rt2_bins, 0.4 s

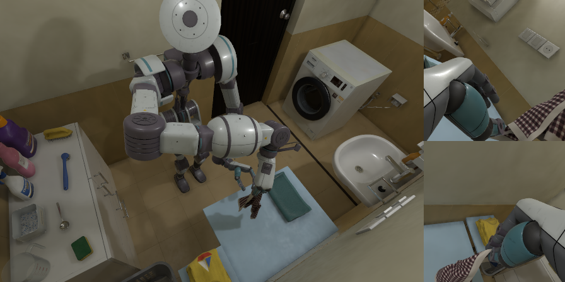R 699 -52 1228, 0 -2 -100, 63 -78 1, 0, tips 20 52 154, 31 63 155, 6 62 154. L 606 39 949, 92 -38 -11, -39 -91 -13, 32, tips 21 -31 153, 29 -84 154, 6 -84 154. Base. Camera 851 -450 2055, -45 36 -82, 55 83 6

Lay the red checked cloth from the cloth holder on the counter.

0 128 128 128 128 128 128 255 128 128 128 128 128 128 128 128 128 120 115 132 129 127 162 185 128 128 128 128 128 128 128 128 128 128 128 128
